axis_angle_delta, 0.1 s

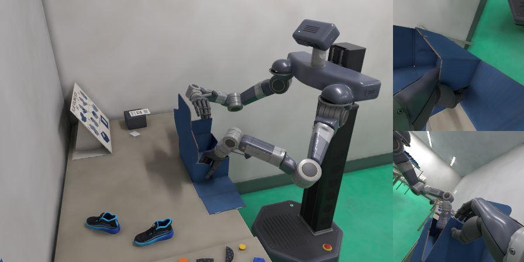R 524 -95 181, 4 75 -66, 4 66 75, 26, tips 16 26 124, 21 67 125, 4 68 125, -12 68 122, -27 70 109. L 592 112 9, 53 15 -83, 13 96 25, 0, tips 15 -37 124, 20 -51 126, 4 -48 123, -12 -46 121, -27 -49 109. Base. Camera 943 1203 816, -24 -86 -46, -96 28 -2

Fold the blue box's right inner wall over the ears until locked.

right position: 1.2 1.3 -1.8; rotation: 0.88 -0.13 0.46 3.3; gripper: 2.6; thumb: -0.1 0.1 0.0; index: 0.0 0.0 0.0; middle: 0.0 0.0 0.1; ring: 0.0 0.0 0.0; little: 0.0 0.0 0.0
left position: 0.0 0.0 -0.2; rotation: 0.16 0.98 0.07 0.1; thumb: 0.2 -2.0 -0.8; index: -0.1 1.1 -0.4; middle: 0.0 0.5 -0.2; ring: 0.0 0.1 -0.1; little: -0.1 0.0 0.0
base: 0.0 0.0 0.0
